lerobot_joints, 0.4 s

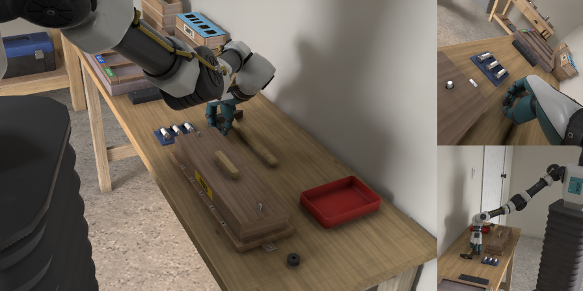R joints 33 30 43 60 -63 -68, 512 -446 823, 0 0 -100, 82 57 0, 15, tips 15 32 124, 23 63 124, 6 62 124, -10 43 56, -22 41 51. Torso joints 462. Base. Camera -591 -311 1504, 83 -10 -55, -11 -99 1
{"j1.pos": 32.7, "j2.pos": 30.3, "j3.pos": 43.3, "j4.pos": 59.6, "j5.pos": -63.1, "j6.pos": -67.5, "grip.pos": 16, "thumb_x.pos": 15.3, "thumb_y.pos": 31.9, "thumb_z.pos": 123.6, "index_x.pos": 23.4, "index_y.pos": 62.6, "index_z.pos": 124.5, "middle_x.pos": 5.6, "middle_y.pos": 61.5, "middle_z.pos": 124.3, "ring_x.pos": -9.8, "ring_y.pos": 42.8, "ring_z.pos": 55.8, "little_x.pos": -21.7, "little_y.pos": 41.5, "little_z.pos": 51.2, "t1.pos": 461.9, "forward.pos": 0.0, "left.pos": 0.0, "turn_left.pos": 0.0}

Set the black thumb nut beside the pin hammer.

{"j1.pos": 34.2, "j2.pos": 29.7, "j3.pos": 39.8, "j4.pos": 59.7, "j5.pos": -61.9, "j6.pos": -70.0, "grip.pos": 0, "thumb_x.pos": 15.2, "thumb_y.pos": 43.7, "thumb_z.pos": 119.6, "index_x.pos": 22.4, "index_y.pos": 56.6, "index_z.pos": 122.4, "middle_x.pos": 5.7, "middle_y.pos": 54.5, "middle_z.pos": 121.3, "ring_x.pos": -10.0, "ring_y.pos": 43.1, "ring_z.pos": 55.7, "little_x.pos": -21.3, "little_y.pos": 41.5, "little_z.pos": 51.1, "t1.pos": 461.9, "forward.pos": -0.1, "left.pos": 0.0, "turn_left.pos": 0.0}
